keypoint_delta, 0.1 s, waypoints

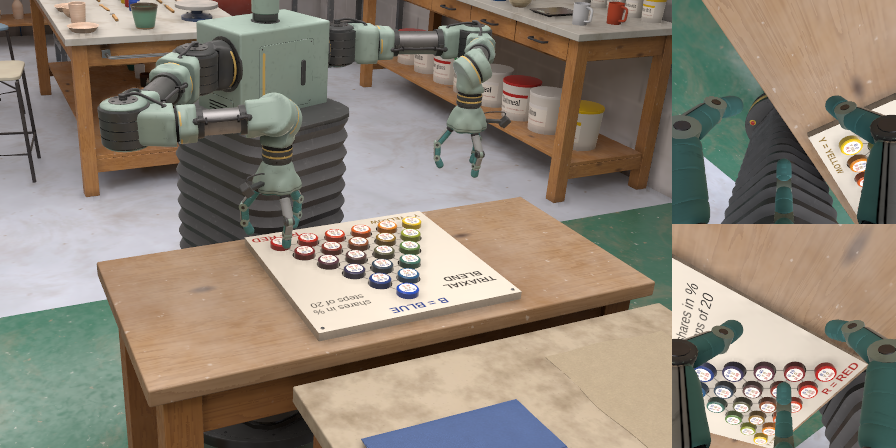R -92 724 1530, 0 100 0, -41 0 91, 91, tips 0 -53 146, 46 27 146, -46 26 146. L 337 724 1945, 0 100 0, 40 0 -92, 91, tips 0 54 147, 46 -27 147, -47 -27 146. Base. Camera 853, 2 42 91, 100 -4 0

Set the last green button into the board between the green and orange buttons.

done
